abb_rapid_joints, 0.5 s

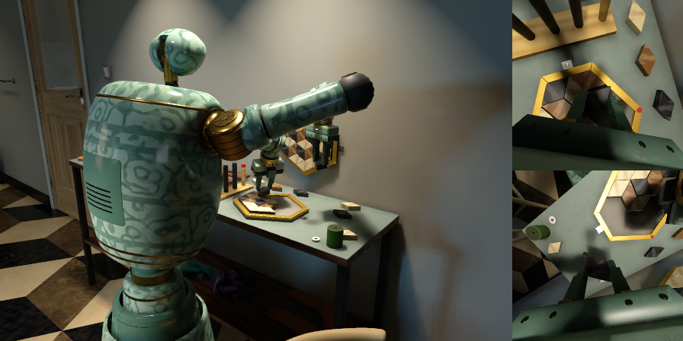R joints 134 49 -120 106 -101 96 -139, 503 -260 967, 0 0 -100, 34 94 0, 37. L joints 99 -5 -104 78 114 -115 4, 502 -22 821, 19 32 -93, 87 -50 0, 37. Torso joints 235. Base. Camera -583 -883 1305, 74 61 -29, 64 -77 0
T_ROB_R: MoveAbsJ [133.6,48.9,-119.5,105.7,-101.1,95.9,-139.4], vmax, fine, tool0;
T_ROB_R: g_MoveTo 37.3;
T_ROB_L: MoveAbsJ [98.8,-5.2,-104.1,78.4,114.4,-114.9,3.7], vmax, fine, tool0;
T_ROB_L: g_MoveTo 37.1;
Set_torso [235.2];
Set_base [0.0,0.0,0.0];

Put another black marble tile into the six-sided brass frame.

T_ROB_R: MoveAbsJ [133.5,48.8,-119.5,105.6,-101.1,95.9,-139.4], vmax, fine, tool0;
T_ROB_R: g_MoveTo 29.2;
T_ROB_L: MoveAbsJ [96.1,-4.9,-103.9,78.2,112.2,-115.2,4.9], vmax, fine, tool0;
T_ROB_L: g_MoveTo 27.2;
